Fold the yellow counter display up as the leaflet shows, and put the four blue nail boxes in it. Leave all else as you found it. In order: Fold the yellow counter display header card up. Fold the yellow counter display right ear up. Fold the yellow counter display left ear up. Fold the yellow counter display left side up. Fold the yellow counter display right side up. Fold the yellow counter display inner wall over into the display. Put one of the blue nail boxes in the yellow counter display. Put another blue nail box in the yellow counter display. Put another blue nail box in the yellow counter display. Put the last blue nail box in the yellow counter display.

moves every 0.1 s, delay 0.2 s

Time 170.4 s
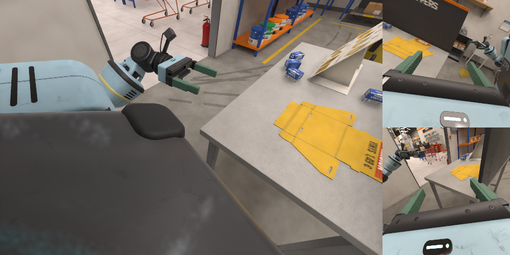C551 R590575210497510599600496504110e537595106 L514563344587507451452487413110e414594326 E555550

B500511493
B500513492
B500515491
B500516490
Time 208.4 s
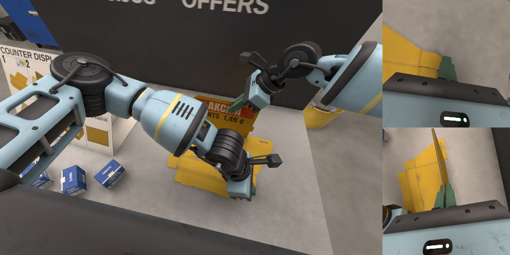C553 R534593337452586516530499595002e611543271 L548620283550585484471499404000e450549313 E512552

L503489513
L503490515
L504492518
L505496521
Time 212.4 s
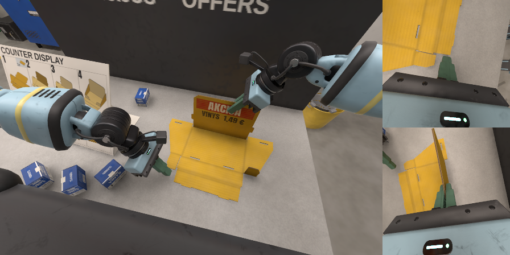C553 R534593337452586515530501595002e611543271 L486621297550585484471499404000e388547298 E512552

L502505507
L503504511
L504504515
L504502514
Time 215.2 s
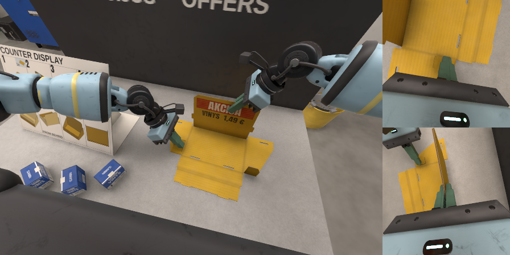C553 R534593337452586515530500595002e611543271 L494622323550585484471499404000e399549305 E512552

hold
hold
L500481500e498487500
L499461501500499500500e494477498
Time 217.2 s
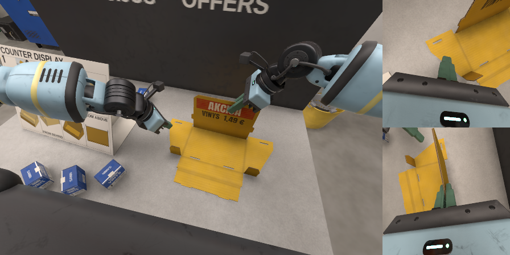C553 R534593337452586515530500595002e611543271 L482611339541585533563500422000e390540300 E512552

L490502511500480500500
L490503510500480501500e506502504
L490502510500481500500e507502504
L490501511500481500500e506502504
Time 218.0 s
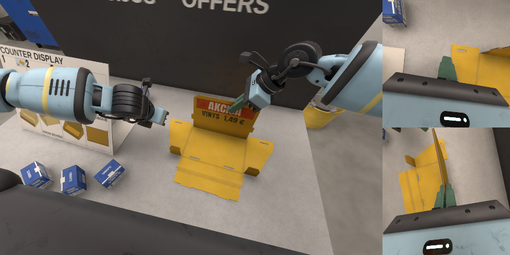C553 R534593337452586515530501595002e611543271 L473613348517585550595500468000e393544302 E512552

L500500500500500500500
hold
L501503502
R500501500 L506514514
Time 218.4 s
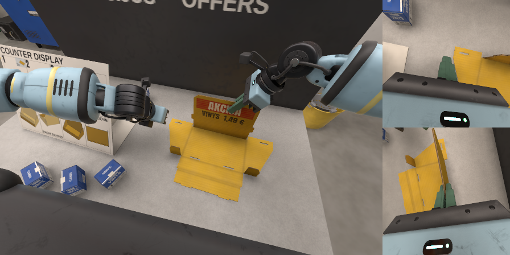C553 R534593337452586515530501595002e611543271 L473613348515585551596500471000e394544302 E512552

R500502500 L510525525
L510526519
L507521506
L506512499501500499500e507505503
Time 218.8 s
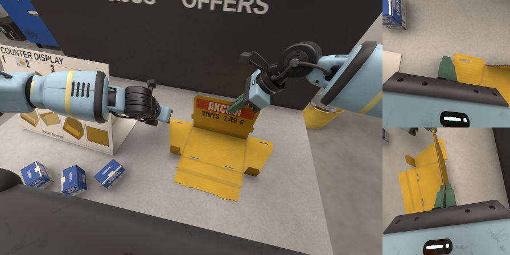C553 R534593336452586515530501595002e611543270 L476621355515585550596500471000e399548305 E512552

L507504498
R500500500 L500502501500500500514
L501501501500500500505
hold
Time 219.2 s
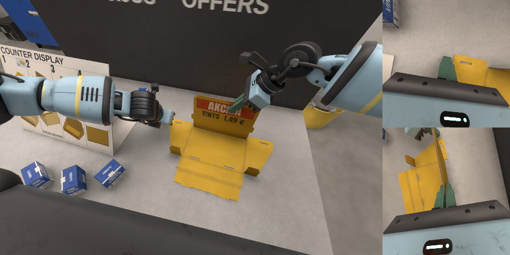C553 R534593337452586515530500595002e611543271 L477623355515585551596500471003e400550306 E512552

hold
hold
R500501500 L502501499
R500502500 L504503499
L506503498
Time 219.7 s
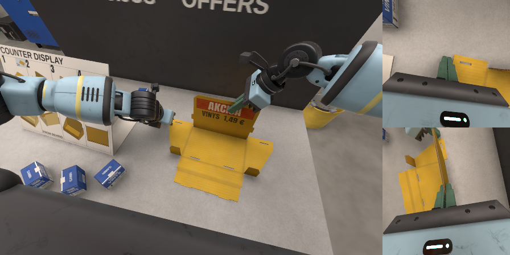C553 R534593337452586515530501595002e611543271 L477623356515585551596501471000e401550306 E512552

L507503498
L508503498
L507503498
hold
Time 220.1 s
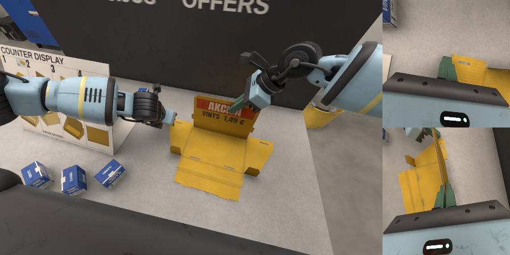C553 R534593337452586515530500595002e612543271 L479624355514585551596501471000e402550307 E512552

hold
R500503501 L505502498
L507501498
L507500498
L507498498
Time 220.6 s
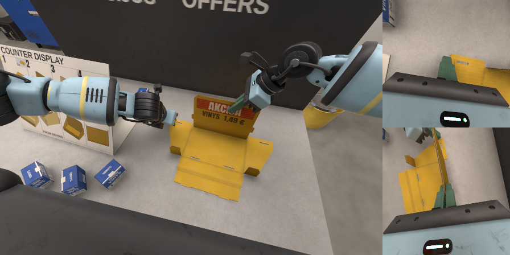C553 R535593337452586515530501595002e612543271 L479624355514585551596501472000e403550307 E512552

L506495498
L506491498
L506489498
L507487498
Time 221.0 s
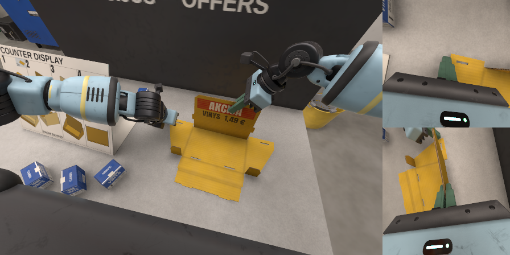C553 R535593337452586515530501595002e612543270 L480622355513585551596502472000e403549307 E512552

L509484497
L511482497
L514481496e505489503
L517481495e508488504
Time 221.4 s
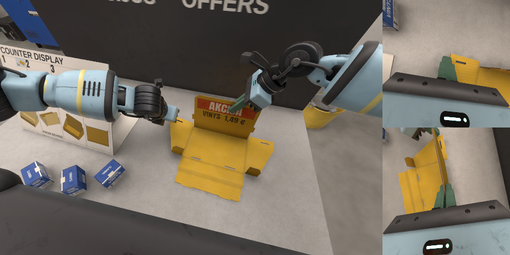C553 R535593337452586515530501595002e612543270 L481616354513585551596502472000e403547307 E512552

L520483494
L521486494
L523489493
L524492493
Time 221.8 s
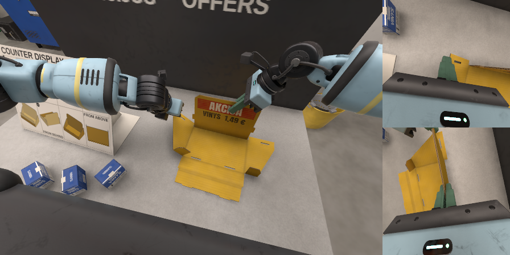C553 R535593337452587515530501595002e612543271 L486608353513585551596502472000e407542309 E512552

L524497493
L522501494
L518500495
L514499496e513497504
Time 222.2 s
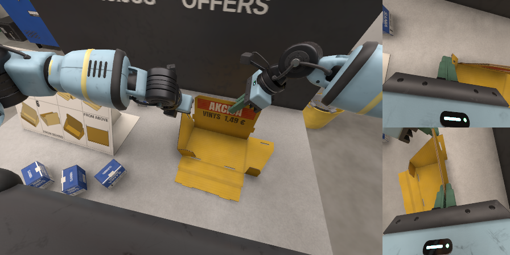C553 R535593337452586515530501595002e611543271 L495604350515585551596501471000e413542311 E512552

L511500497
L509501497
L508500498
L507501498
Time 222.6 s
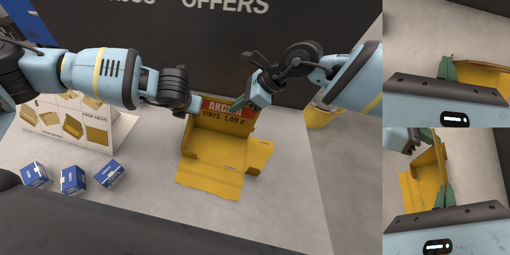C553 R535592336452586515530501595002e611543270 L500603348515585550596500471000e418540312 E512552

L505501499
hold
L504501499500501499500
hold
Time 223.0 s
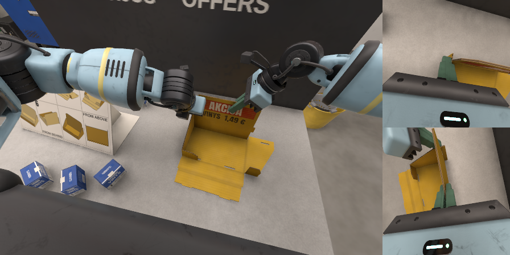C553 R535592337452586515530501595002e612543270 L502603348514585551596501472000e420540313 E512552

R497503500500500500533 L502500499
R497502500 L496499501
R502496500500501500532 L489495504
R516480500501505501500 L492487500
R529468499501509502504 L500481493501500500500
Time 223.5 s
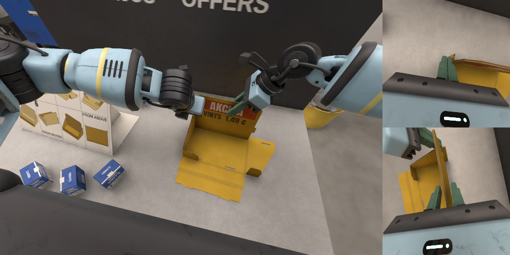C553 R535592336452586515530501595039e612543270 L500602348515585550596500471000e417540312 E512552

R531468498501509502500 L506487488
R524477497501508501500 L508497486501500500536
R515485497500508500500 L504505489e504500501
R510490496500508500494 L500510492e500502500
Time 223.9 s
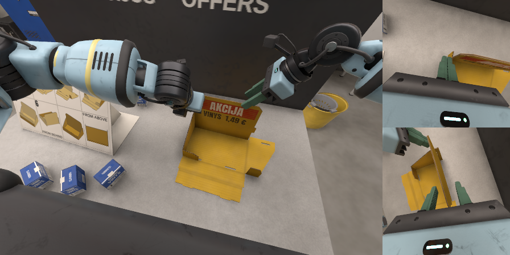C553 R546580336452585523542500591043e619538263 L501597344516584552596500471005e417538312 E512552

R510492494500509500500 L499518497e500508500
R512492493500510500491 L500527499500500500500e502514501
R515492492500511500500 L500530500e503517501
R516492491500512500495 L500527501500500500490e504515501
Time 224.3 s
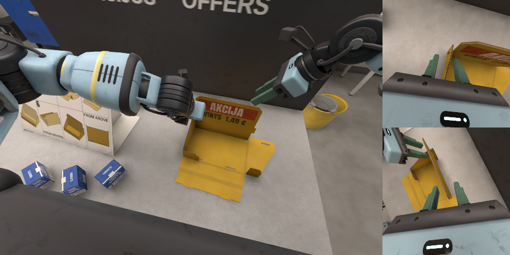C553 R551577333456585529554500584034e624535258 L502605342516584552596500471036e418542312 E512552

R518491489500514500500 L500516501
R521494487499515500494 L500507500
R524497486500516500500e515492476
R525502485500517500493 L500501500500500500474
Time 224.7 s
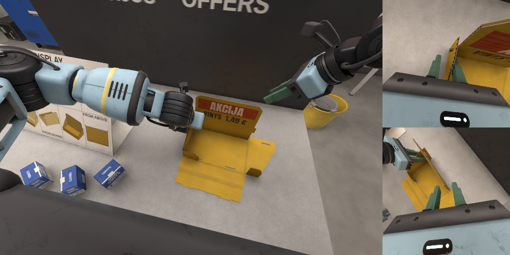C553 R559573328463585537570500571023e630532250 L502612342516584552596500471026e419546312 E512552

R525508485500518501500
R524515486499519501494
R521521488499519500500 L500501500
R518525491500519500500 L500502500
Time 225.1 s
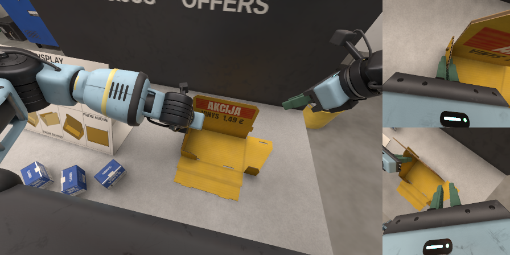C553 R569576322473585546587500549009e635532240 L502613342516584552596500471003e419546313 E512552

R514528493500519500500 L500503500
R512530494500520500491
R510531496499520500500
R508532497499519500500e498509507
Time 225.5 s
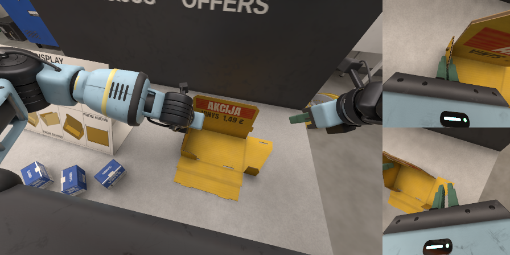C553 R576588318488585552597500522000e637537237 L502613342516584552596500471002e419546313 E512552

R506532497500519500500
R506532498500520500500
R505533499500520500500
R504532499500518500500
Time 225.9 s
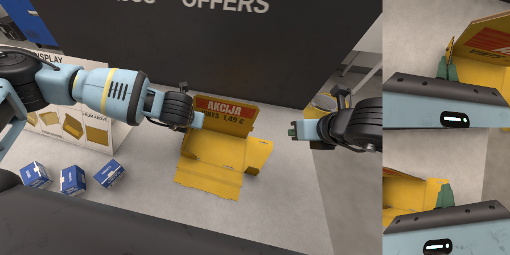C553 R579601317504585553600500493000e636541240 L502612342516584552596500471002e419546313 E512552

R503524499500514500500
R501515499500510500500
R500508500e497501505
hold
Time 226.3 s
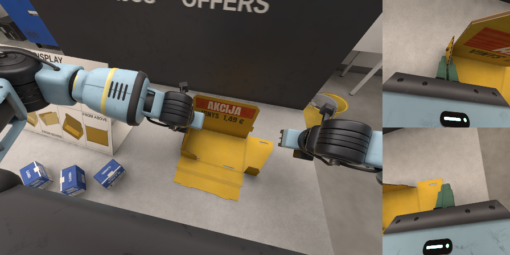C553 R580611316515585551596500472000e633547245 L502612342516584552596500471002e419546313 E512552

hold
hold
R505517508499501500500
R509532514
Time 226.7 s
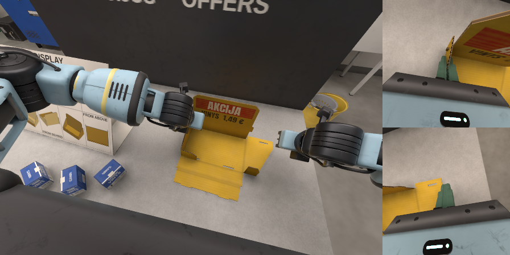C553 R580613317516585551596500471000e633547246 L502613342516584552596500471002e419546313 E512552

R505532511499501501500
R498522505
R494512502
R493504502
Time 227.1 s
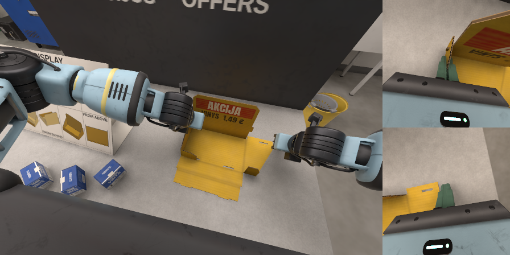C553 R582624321516585550595500469000e631553248 L502613342516584552596500471002e419546313 E512552

R492503502e495499507
R491503503
R492503503
R493502503500499501500
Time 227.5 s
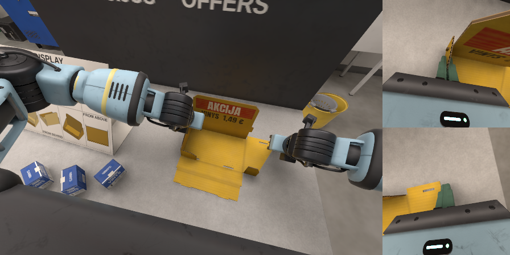C553 R580625321517585550595499469000e629553251 L502613343516584552596500471002e419546313 E512552

R493500503
R493498503
R494495502
R495491501
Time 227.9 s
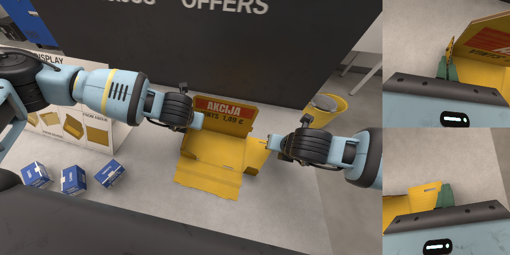C553 R579625322517585549595499469000e628553252 L501613343516584552596500471002e419546313 E512552

R494488501
R493486502
R491483503
R489481503
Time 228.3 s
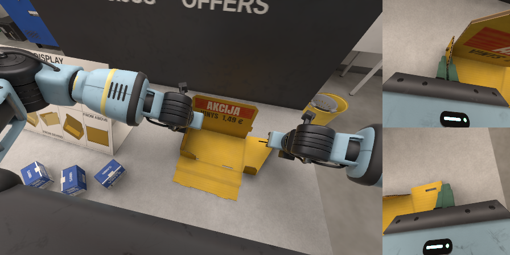C553 R579621322517585549595499469000e629552252 L501613343516584552596500471002e419546313 E512552

R486480504
R483480505e495488509
R480482505
R478485506
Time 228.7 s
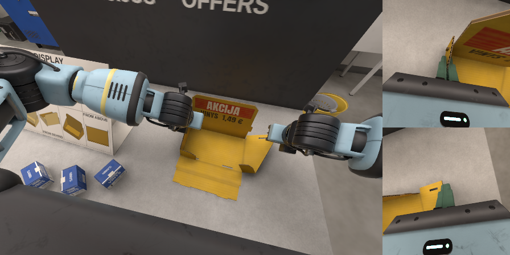C553 R575612323518585549595499469000e627548254 L501613343515584552596500471002e419546313 E512552

R477489506
R476492506
R476497506
R479499507
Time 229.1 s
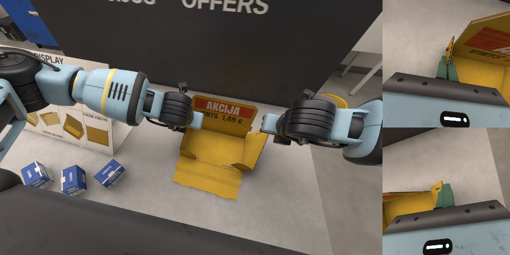C553 R568606326517585550595499469000e623545260 L501613343515584552596500471002e419546313 E512552

R483498506
R486498504
R489500503
R491501503
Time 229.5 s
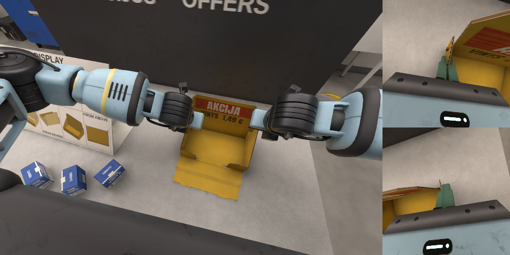C553 R560605328516585550595500469000e618545265 L501613343516584552596500471002e419546313 E512552

R492501503
R493501502e496497504
hold
R496501501
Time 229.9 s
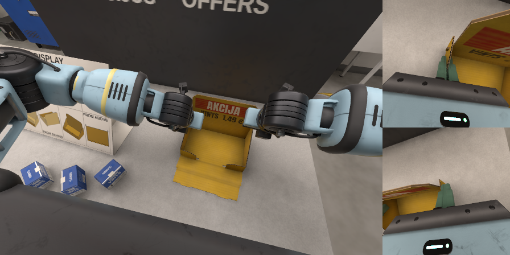C553 R557605329517585550595499469000e616545267 L501613343516584552596500471002e419546313 E512552

hold
hold
R514497493500496501500
R529493484499492501500
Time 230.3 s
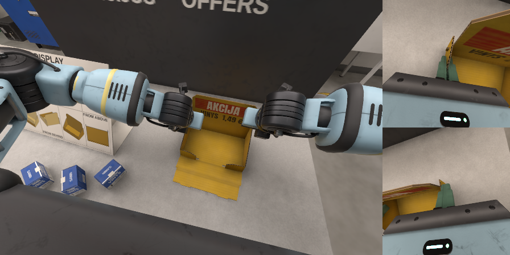C553 R557605329517585550595499469000e615545268 L501613343515584552596500471002e419546313 E512552

R529494476499488500500
R516500470499483499500
R505504467499481499500e522496470
R498505466498481499500
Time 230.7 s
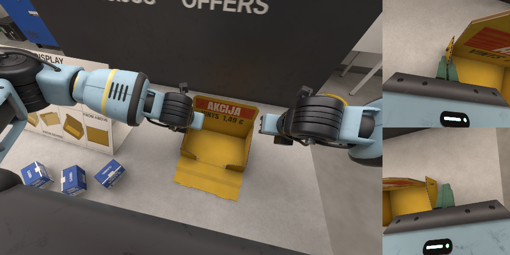C553 R566603319508586551599499486000e628544254 L502613343516584552596500471002e419546313 E512552

R492506466498481499500
R488507467498480499500
R484507469498480499500
R481507472498481499500
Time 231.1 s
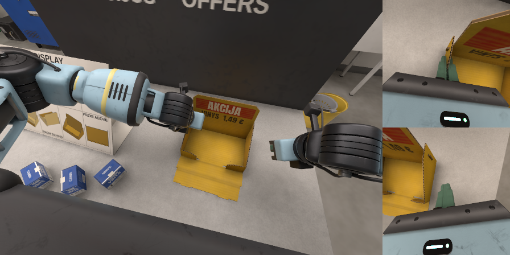C553 R563605304494587549599498516000e634544244 L502613342516584552596500471002e419546313 E512552

R479507479498481499500e498498502
R478507484498481499500
R475506487498481499500
R473507487498481499500
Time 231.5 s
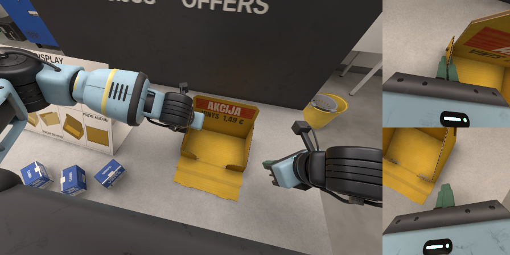C553 R554608295482588543590497543000e634544244 L502613342516584552596500471002e419546313 E512552

R471507487498480499500
R469507485498480499500
R467507483498481499500e483500524
R465506482498481499500e479499527
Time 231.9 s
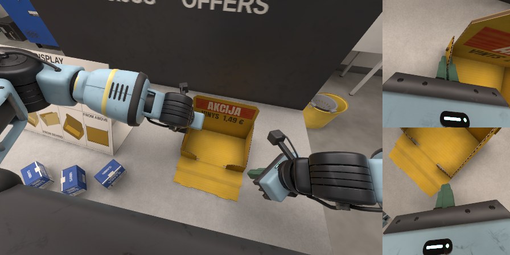C553 R542611289472590534574497568000e630545251 L502613342516584552596500471002e419546313 E512552

R464505480498481499500e478501527
R464505478498481499500e476502527
R467505477498481500500e476502524
R471504480498481500500
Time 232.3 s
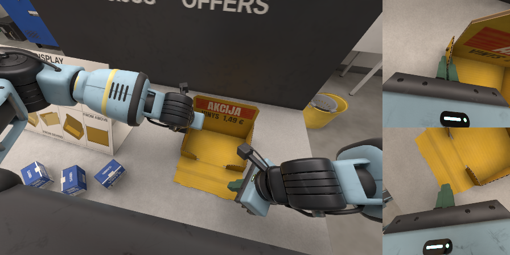C553 R527614280466591522551498586000e620545263 L502613342516584552596500471002e419546313 E512552

R479502489498485499500
R486500500499491500500
R493499503499496500500
hold
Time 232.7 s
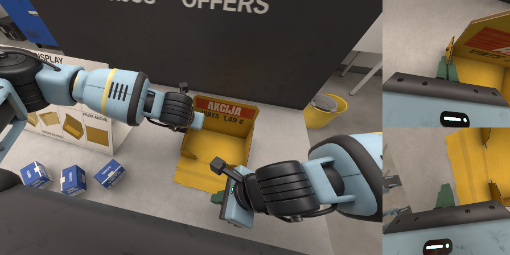C553 R517614275463592512532500595000e612545270 L502613342516584552596500471002e419546313 E512552

R500500500
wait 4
R501501501
hold
hold
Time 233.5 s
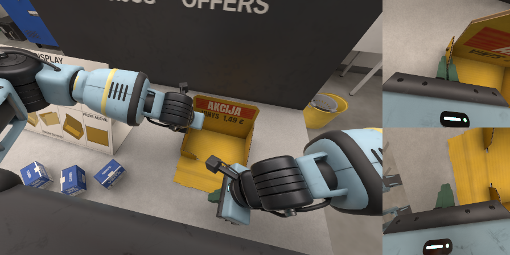C553 R517614275463592511531501595000e612544270 L502613342516584552596500471002e419546313 E512552

hold
R500514501501499500500 L500496500
R500526503 L500490500
R500524504e498515500 L500490501
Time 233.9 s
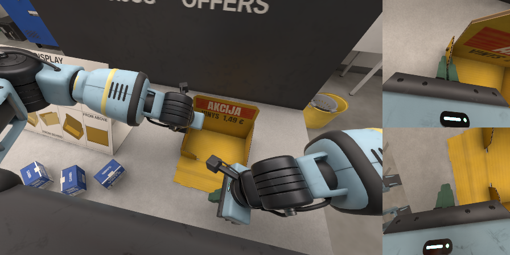C553 R517617276463592511530500595000e612546270 L502612342516584552596500471002e419546313 E512552

R501514506e499505500
R503506510
R505501513 L500501499
R504497511 L500503500
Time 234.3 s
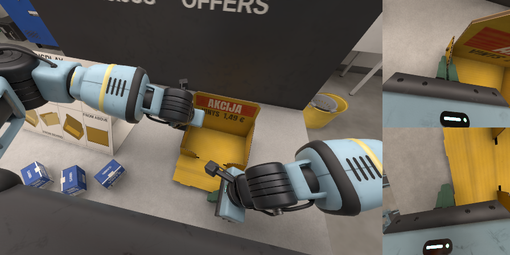C553 R517624278463592511530500596000e611550270 L502610342516584552596500471002e419544313 E512552

R502494507 L501507498
R501487507 L501510497
R501481509 L501510496
R502479511
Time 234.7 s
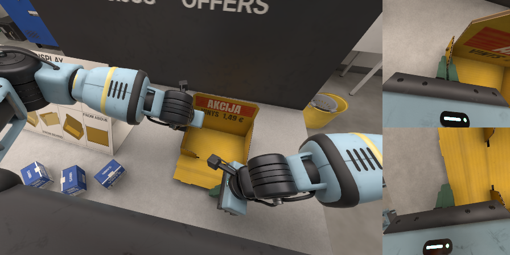C553 R519621281463592511529501596000e612548270 L502612343515583553596501472002e419546313 E512552

R503480513e504483498
R503482515e501483499
R504483516
R504486516
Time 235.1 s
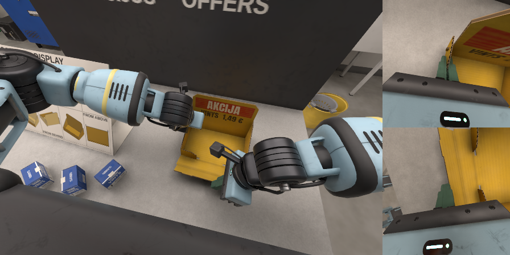C553 R520613285463592510529501596000e613541269 L501613343515584552596500472002e419547313 E512552

R503490515
R504494516
R504498517
R505502517
